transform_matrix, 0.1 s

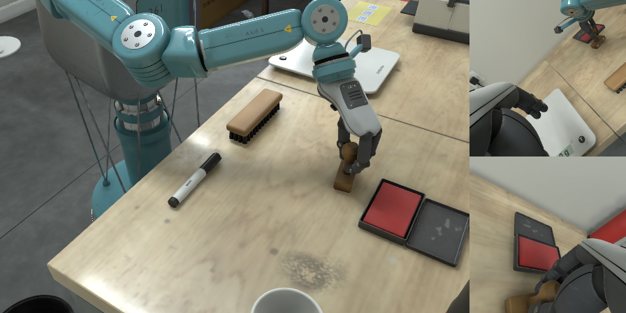R 723 -235 49, 0 0 -100, 82 -58 0, 13, tips 15 30 125, 21 57 126, 4 58 126. L 369 42 217, 0 0 -100, -100 0 0, 96, tips 15 12 123, 21 -106 124, 4 -106 125. Camera 859 -797 536, -41 63 -66, 85 53 -1
right matrix: 0.575 0.818 0.002 0.723 0.818 -0.575 0.002 -0.235 0.003 0.000 -1.000 0.049; gripper: 0.013; thumb: 0.015 0.030 0.125; index: 0.021 0.057 0.126; middle: 0.004 0.058 0.126
left matrix: 0.000 -1.000 0.000 0.369 -1.000 0.000 0.000 0.042 0.000 0.000 -1.000 0.217; gripper: 0.096; thumb: 0.015 0.012 0.123; index: 0.021 -0.106 0.124; middle: 0.004 -0.106 0.125

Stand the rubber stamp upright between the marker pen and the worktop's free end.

right gripper: 0.009; thumb: 0.015 0.030 0.124; index: 0.021 0.056 0.125; middle: 0.004 0.053 0.126
